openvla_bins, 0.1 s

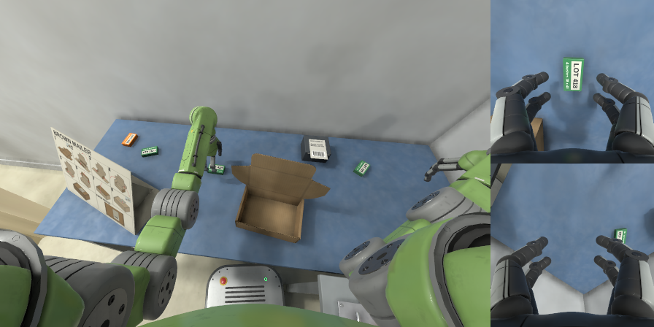R 639 69 591, 0 55 84, -63 -65 43, 73, tips 18 -45 147, 18 44 146, -18 45 147, -18 -45 146. L -143 -11 835, 0 56 83, 16 -82 55, 73, tips 18 45 147, 18 -44 146, -18 -44 146, -18 44 146. Base. Head -2 56. Camera 768, 0 -56 -83

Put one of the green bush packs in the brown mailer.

128 128 128 128 128 128 148 128 128 128 128 128 128 128 128 128 128 128 128 128 133 136 128 128 128 128 128 128 128 128 128 128 128 128 128 128 128 128 128 128 128 128 128
